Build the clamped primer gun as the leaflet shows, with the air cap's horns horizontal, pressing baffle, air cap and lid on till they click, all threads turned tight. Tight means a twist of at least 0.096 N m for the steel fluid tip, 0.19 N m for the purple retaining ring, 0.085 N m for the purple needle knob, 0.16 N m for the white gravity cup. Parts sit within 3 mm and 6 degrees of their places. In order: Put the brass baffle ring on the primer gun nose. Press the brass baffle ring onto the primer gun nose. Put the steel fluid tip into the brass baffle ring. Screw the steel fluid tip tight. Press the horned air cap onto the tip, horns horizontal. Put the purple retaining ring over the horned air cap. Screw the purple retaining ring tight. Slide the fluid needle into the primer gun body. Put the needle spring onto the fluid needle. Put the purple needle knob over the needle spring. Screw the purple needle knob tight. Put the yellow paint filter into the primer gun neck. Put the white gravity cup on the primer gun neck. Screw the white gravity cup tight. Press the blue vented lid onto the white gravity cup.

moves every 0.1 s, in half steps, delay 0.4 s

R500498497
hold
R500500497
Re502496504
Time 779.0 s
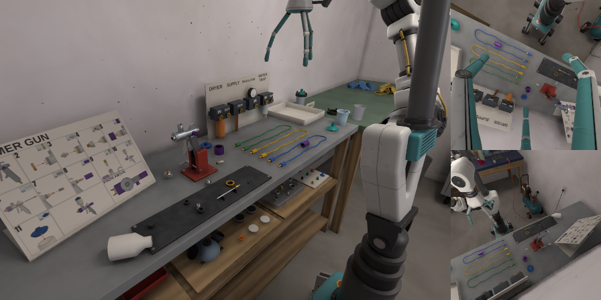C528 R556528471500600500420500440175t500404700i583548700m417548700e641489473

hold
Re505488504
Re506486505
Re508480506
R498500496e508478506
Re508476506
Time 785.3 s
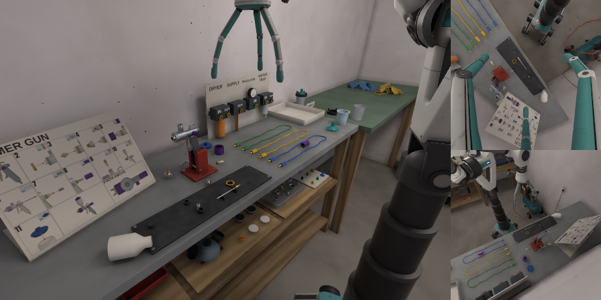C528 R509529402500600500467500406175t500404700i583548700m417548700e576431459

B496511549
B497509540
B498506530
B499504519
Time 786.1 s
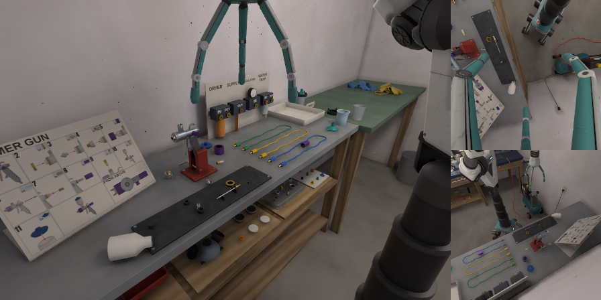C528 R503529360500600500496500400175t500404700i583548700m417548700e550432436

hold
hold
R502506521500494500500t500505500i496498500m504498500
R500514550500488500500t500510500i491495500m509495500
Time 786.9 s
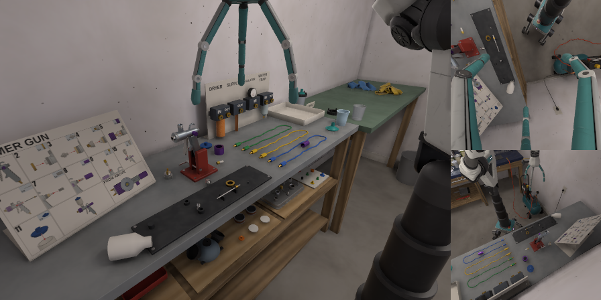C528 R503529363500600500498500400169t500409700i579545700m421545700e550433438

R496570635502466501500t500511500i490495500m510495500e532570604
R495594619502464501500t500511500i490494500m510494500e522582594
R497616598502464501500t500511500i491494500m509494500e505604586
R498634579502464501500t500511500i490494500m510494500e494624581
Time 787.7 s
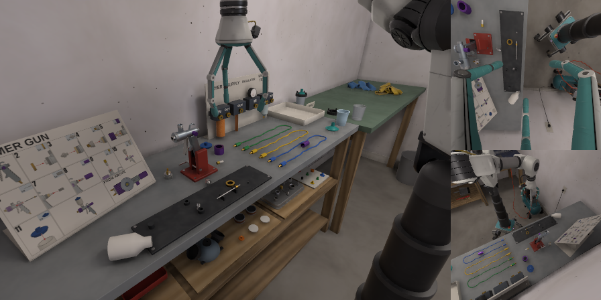C528 R500553401500600499532499405111t500439700i554531700m446531700e557455469

R501646566502466501500t500512500i490494500m510494500e516616545
R499644564502468501500t500512500i489494500m511494500e518610536
R499640564500468503500t500512500i489494500m511494500e522600531
R500632560500470503500t500502499i498499499m502499499e517586520
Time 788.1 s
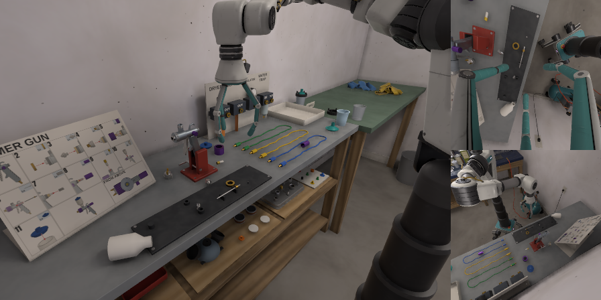C528 R499576412501600500550500413082t500453700i541524700m459524700e556475478

R499616554500472503500t500512497i486492496m514492496
R501602546502476501500t500503500i498499500m502499500e508560509
R500584530t500503501i497498501m503498501
R501568518500490500500t500507499i490495499m510495499
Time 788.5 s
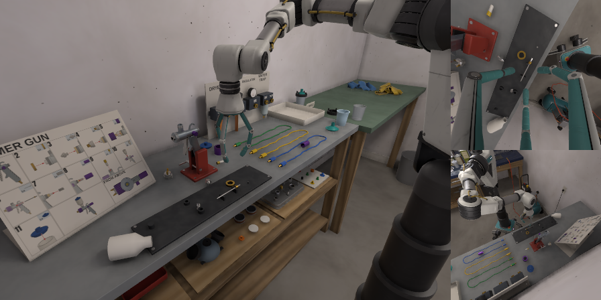C528 R498599423500600500565500424054t500467700i530517700m470517700e558491482

R502542507t500499500i500500501m500500501e502530501
R502520501t500498500e506522502
Re506514505
hold
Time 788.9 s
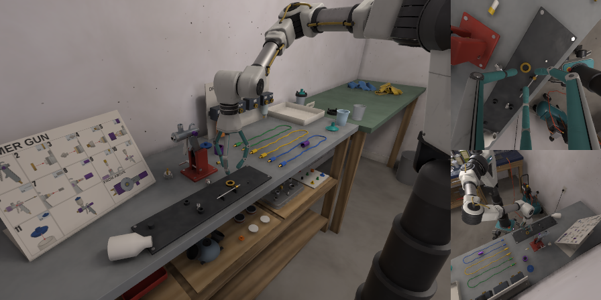C528 R498615429500600500572500431042t500472699i524514699m476514699e558499483

hold
hold
hold
R502506497
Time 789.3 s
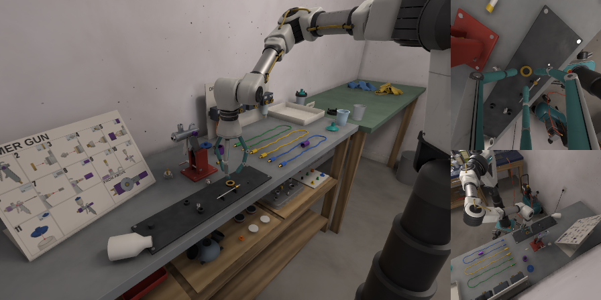C528 R498618430500600500573500432045t500471699i525514700m475514700e559502483

R502514497
R504524498
R503530500
R503532500
R501532498
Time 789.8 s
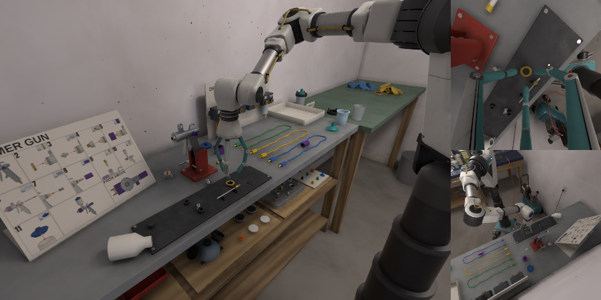C528 R498618429500600500573500432045t500471699i525514700m475514700e558502483

R502528497
R502526497
R502522497
R501518498
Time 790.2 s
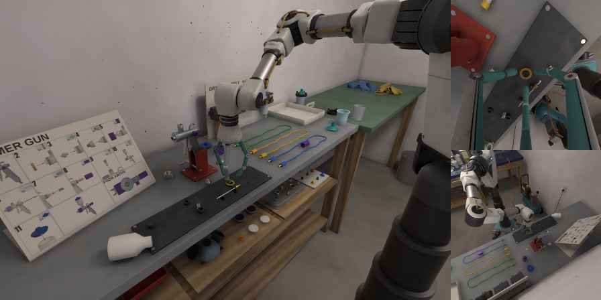C528 R498623430500600500573500432045t500471699i525514700m475514700e557505482

hold
hold
hold
Rt500502501i497498500m503498500
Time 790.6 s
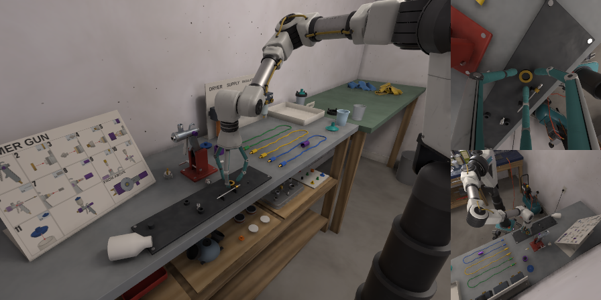C528 R498628429500600500573500432045t500471699i525514700m475514700e556507481

Rt500507501i492495500m508495500
Rt500511501i489494500m511494500
Rt500502499i497499499m502499499
Rt500508498i491495497m509495497
Rt500513495i483490493m517490493
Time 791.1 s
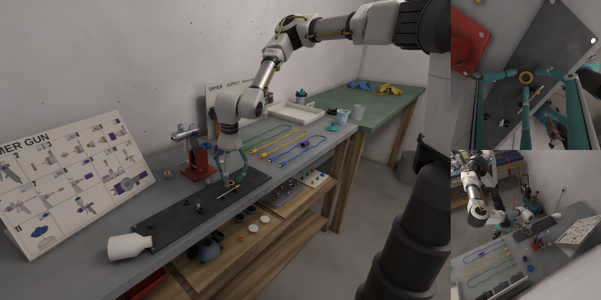C528 R498629429500600500573500432043t500472700i524514700m476514700e556507481

Rt500517494i479488492m521488492
Rt500515495
hold
hold
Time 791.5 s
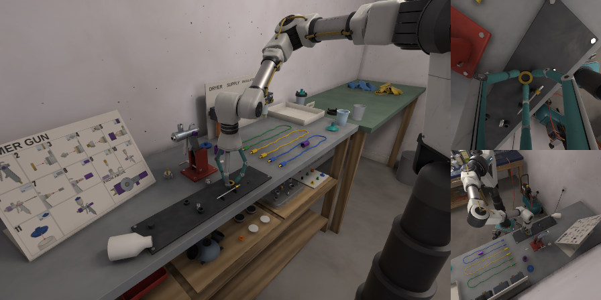C528 R498629430500600500573500432029t500479699i518510699m482510699e556507481

hold
R502498497
R504496495
hold
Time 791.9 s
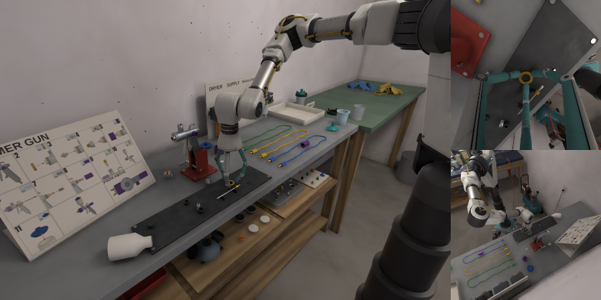C528 R498629430500600500573500432026t500480698i517510699m483510699e556507481

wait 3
R502470497
R502442497
R502416497e521460516
R504406498i479489492m520488492
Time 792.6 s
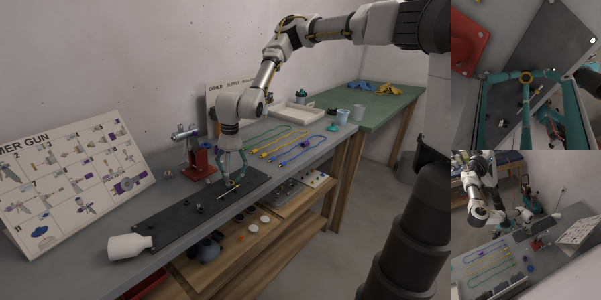C528 R498629429500600500573500432026t500480698i517510699m483510699e556507481

R504410498
R502424497
R502450497
hold
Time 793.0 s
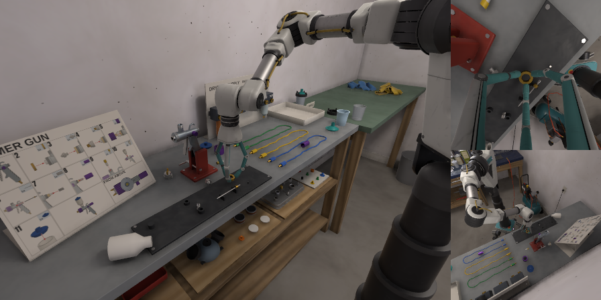C528 R499618429500600500573500432026t500480698i517510699m483510699e559502483

R501488498
hold
hold
hold
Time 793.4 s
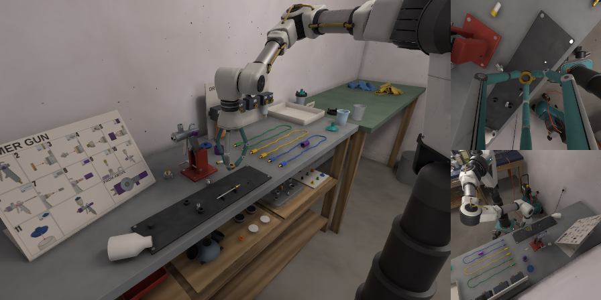C528 R499609429500600500573500432026t500480698i517511699m483510699e561499485

B500500502
B501500507
B502500514
B504500522
Rt500513497m521489492 B505500530
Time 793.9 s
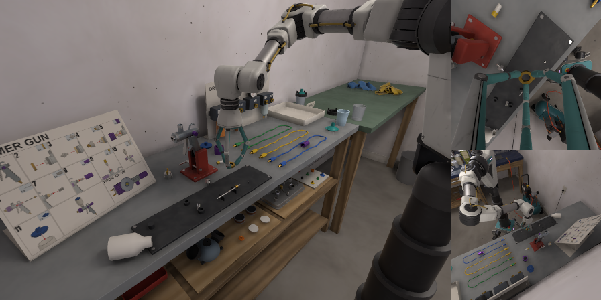C528 R499609429500600500573500432026t500480698i517511699m483510699e561499485

B506500538
B507501545
B508501551
B509501557
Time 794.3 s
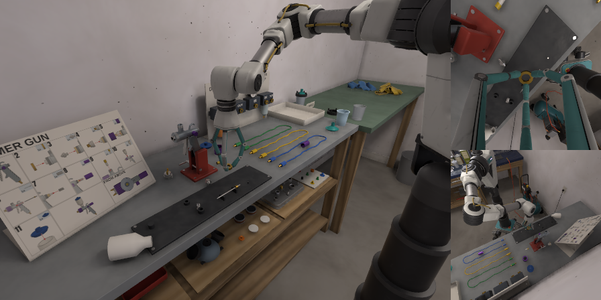C528 R494609424500600500576500435026t500480698i517511699m483510699e552499481

B510501563
B511501568
B511501572
B512501576
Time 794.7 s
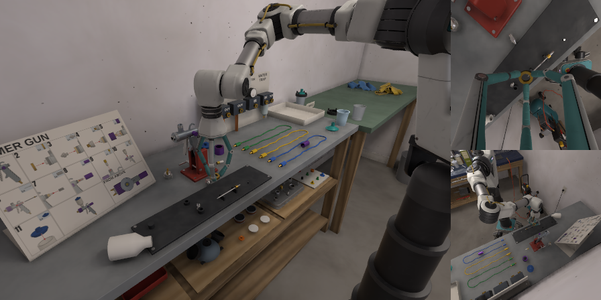C528 R482609406500600500584500447026t500480699i517510699m484510699e530499470

B512502580
B513502583
B513502584
B513501585
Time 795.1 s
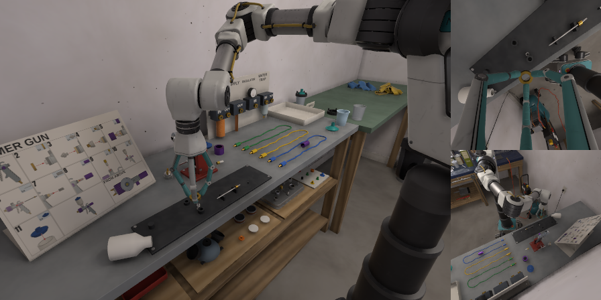C528 R469609378500600500594500465026t500480699i517510699m484510699e502498450

B513502586
R504496501499500502500 B513502586
B513502584
B513501582
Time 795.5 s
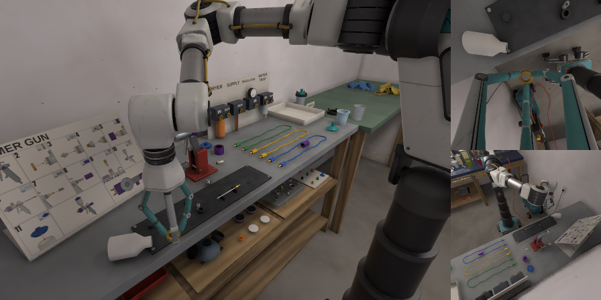C528 R461609341500600500599500489026t500480699i517510699m484510699e476498418

B513501580
R503498500 B512501577
B511501573
B510501568
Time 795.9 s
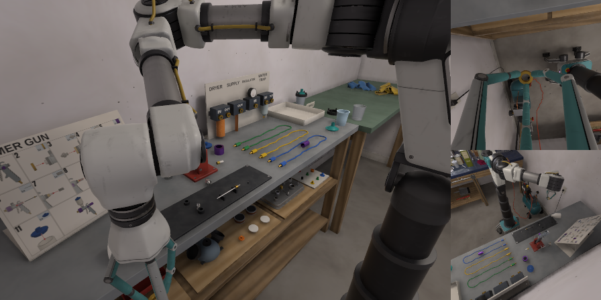C528 R463609302500600500599500514026t500480699i517510699m484510699e458499382

B510501563
B509501558
B508501552
B507501545
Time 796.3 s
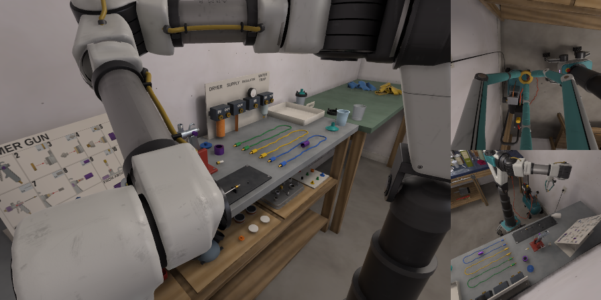C528 R473609270500600500593500536026t500480699i517510699m484510699e450499347

B506501538
B505500530
Ri479489492m520488492 B504500523
B502500515
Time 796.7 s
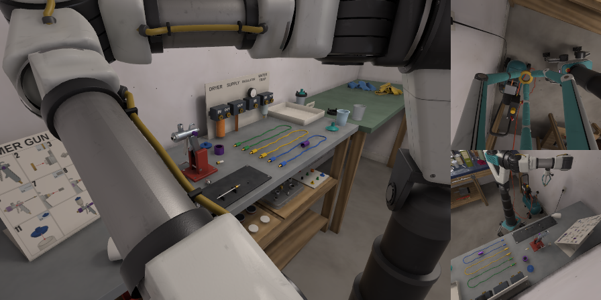C528 R485609247500600500586500551026t500480699i517510699m484510699e450499321

B501500508
hold
hold
R496496525506514499500
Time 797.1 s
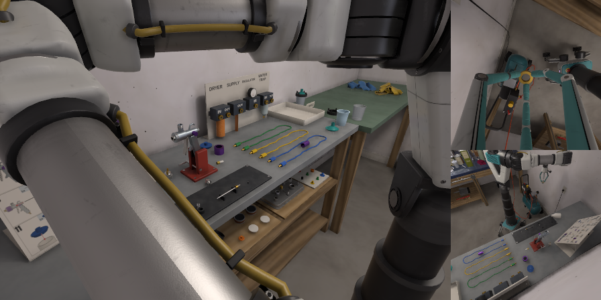C528 R492609236500600500582500558026t500480699i517510699m483510699e451499309

R490492553511530496500
R482488587518550493500
R477486613524564491500
R472486634530576490500
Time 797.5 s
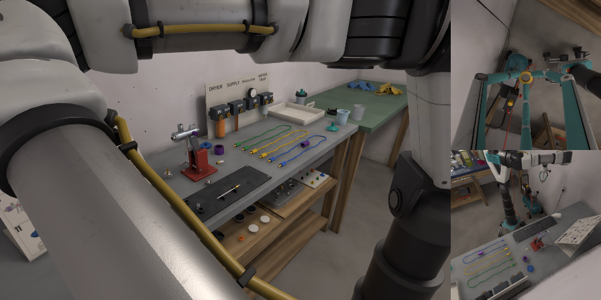C528 R493609236500600500581500558026t500480699i517510699m483510699e450499309

R468484646533582490500
R466484652536586489500
R466484655536586489500
R466484655537586491500
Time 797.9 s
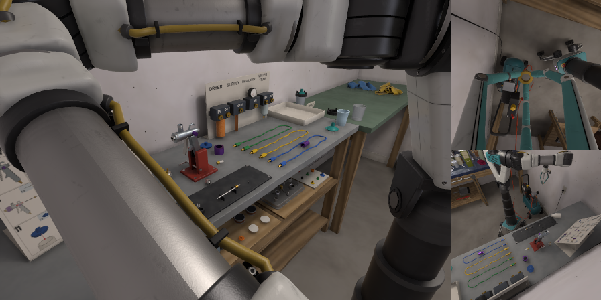C528 R490607250505599509594492534026t500480699i517510699m483510699e447499321

R466484655539586495500
R466486655546582499500
R466486655551578506500
R466486655557576508500e526518602
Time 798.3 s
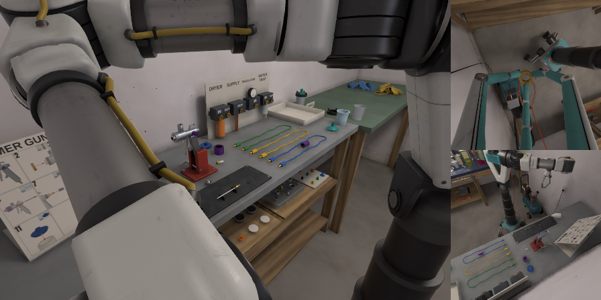C528 R484605274518596522598485485026t500480699i517510699m483510699e445502343

R466486655560576510500e529524597
R468486656560574510500e532518597
R468488656560574510500e532502587
R468488656560572513500e535492584
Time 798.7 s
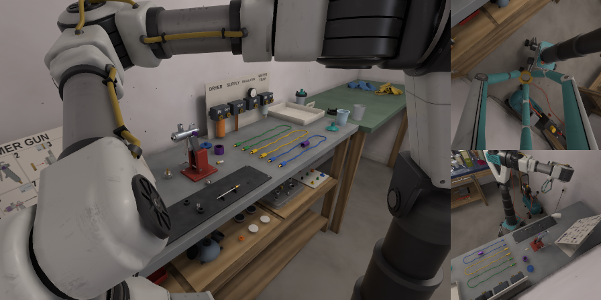C528 R479603300531589533580494440026t500480699i517510699m483510699e448505363

R465486656564568515500e528474566
R466486655566564519500e523466550
R468486656570558523500
R468488656574554525500e509450512
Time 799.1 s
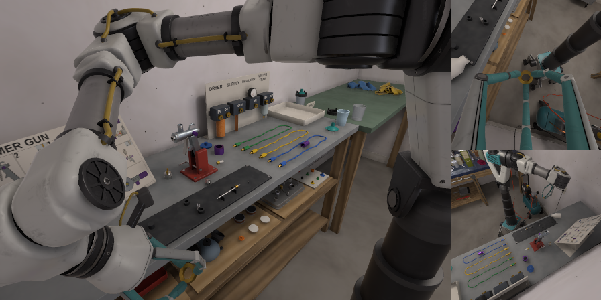C528 R474600326543578545548522415026t500480699i517510699m483510699e453506379

R466488655577550528500e502452501
R466488655577548528500e494452485
R466488655577548528500e490462477
R466488658577548528500e488478476
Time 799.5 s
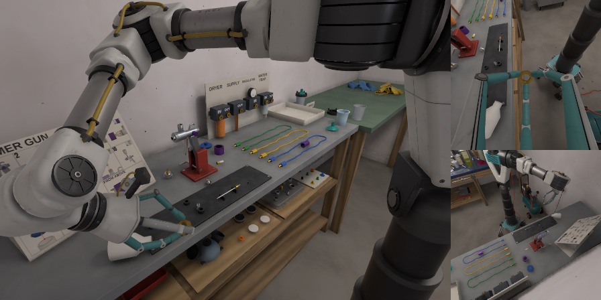C528 R468598351554565553513556418026t500480699i517510699m483510699e457501387

R469488657580546530500e486484469
R484490658583542533500e479496459
R498490656591536536500
R494488651597530538500
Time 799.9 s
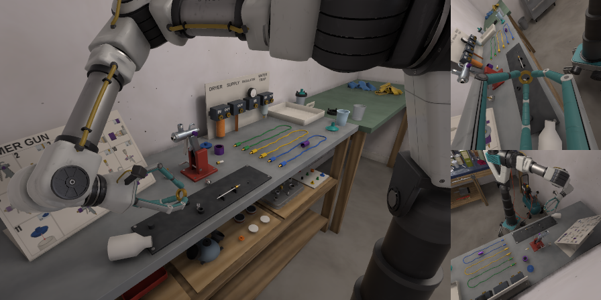C528 R463595377561549562483584449026t500480699i517510699m483510699e457493386

R477486640597524541500
R449484627594516538500
R430482613584512535500
R425482596573508530500i480488492m521489492
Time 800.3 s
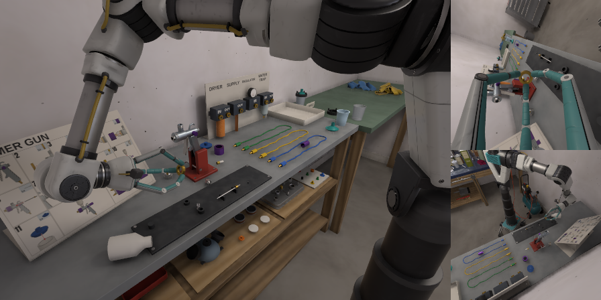C528 R460593402569531565460592499026t500480699i517510699m483510699e454492380

R431482581561506526500e484624408
R455488563544502518500e497608435
R481492548529500512500
R500494533515498506500
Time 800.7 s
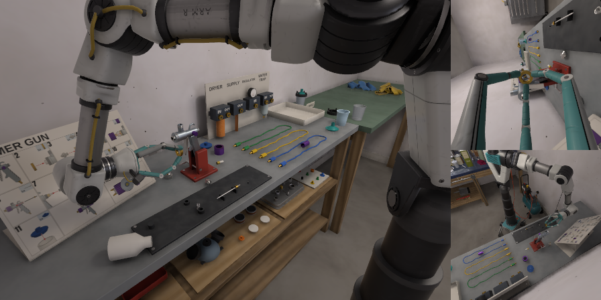C528 R452590423573511568446570547026t500480699i517510699m483510699e449504366

R508494519
R508494509503498502500
hold
Ri478489492m519488492
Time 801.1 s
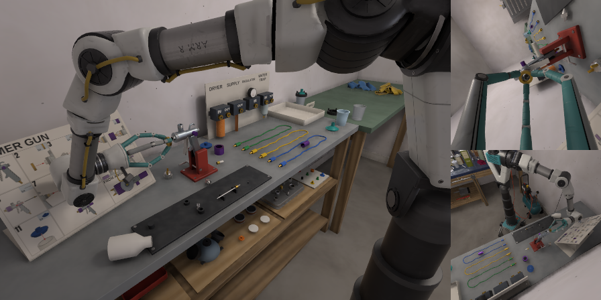C528 R444588433574502568441550563026t500480699i517510699m484511699e448516359

hold
hold
hold
hold
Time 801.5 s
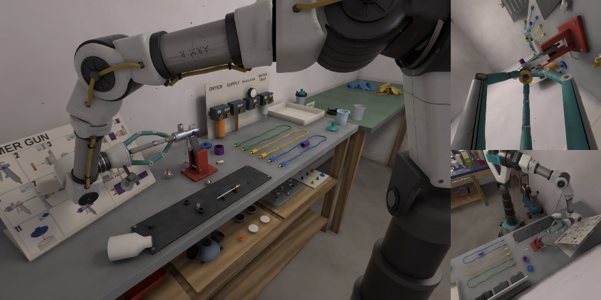C528 R445588435573501568440548564026t500480699i517510699m484511699e448515360

R506494499500502500500
R507494500501506498500
R510494503504508498500
R512496504
R514496505
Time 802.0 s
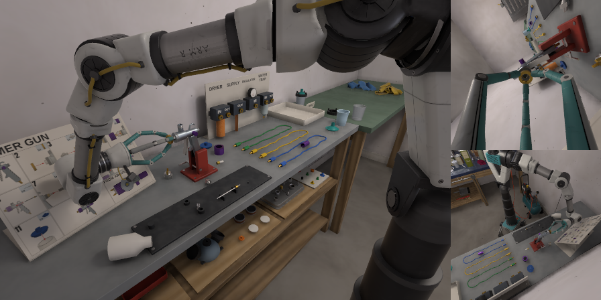C528 R445588435573501568440548563026t500480699i517510699m483510699e448515360

R514494505
R515494506
R514494505
R511496506
